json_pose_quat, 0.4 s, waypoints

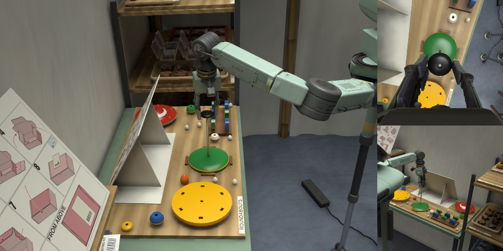R 768 -36 231, 0 -14 -99, -100 -2 0, 47. Base. Camera 935 1151 916, -7 -85 -53, -99 12 -6
{"arm": {"position": [0.768, -0.036, 0.231], "rotation": [0.049, 0.712, -0.699, 0.051], "gripper": 0.047}, "base": [0.000, 0.000, 0.000]}

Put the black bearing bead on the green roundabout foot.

{"arm": {"position": [0.768, -0.032, 0.124], "rotation": [0.160, 0.697, -0.679, 0.163], "gripper": 0.046}}
